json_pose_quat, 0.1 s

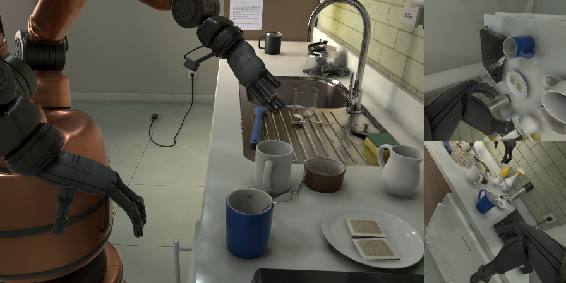R 243 -511 143, 0 0 -100, 100 0 0, 81, tips 13 -10 103, 18 89 104, 3 90 105, -11 90 102. L 541 -289 225, 72 11 -69, -2 99 13, 56, tips 13 -5 104, 20 -72 105, 5 -76 105, -8 -34 55. Camera 319 -923 446, 16 89 -42, 99 -17 1
{"right": {"position": [0.243, -0.511, 0.143], "rotation": [0.000, 0.707, 0.707, 0.000], "gripper": 0.081, "thumb": [0.013, -0.010, 0.103], "index": [0.018, 0.089, 0.104], "middle": [0.003, 0.090, 0.105], "ring": [-0.011, 0.090, 0.102]}, "left": {"position": [0.541, -0.289, 0.225], "rotation": [0.390, 0.015, 0.919, 0.066], "gripper": 0.056, "thumb": [0.013, -0.005, 0.104], "index": [0.020, -0.072, 0.105], "middle": [0.005, -0.076, 0.105], "ring": [-0.008, -0.034, 0.055]}}

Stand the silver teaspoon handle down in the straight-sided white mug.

{"left": {"position": [0.562, -0.253, 0.222], "rotation": [0.352, -0.055, 0.931, 0.073], "gripper": 0.047, "thumb": [0.013, -0.010, 0.104], "index": [0.020, -0.067, 0.105], "middle": [0.005, -0.071, 0.105], "ring": [-0.008, -0.034, 0.056]}}
